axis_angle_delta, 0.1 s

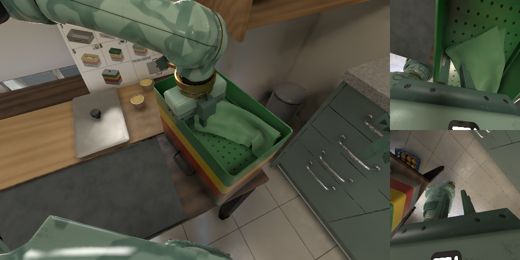R 397 -320 985, -1 0 -100, -1 -100 0, 28. L 403 63 974, 3 -2 -100, 71 -70 4, 23. Base. Head 12 55. Camera 159 15 1307, 56 12 -82, 21 -98 0

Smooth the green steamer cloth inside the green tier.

right position: 0.0 0.0 0.0
left position: 0.0 0.0 -0.5
head: 0.2 -0.1
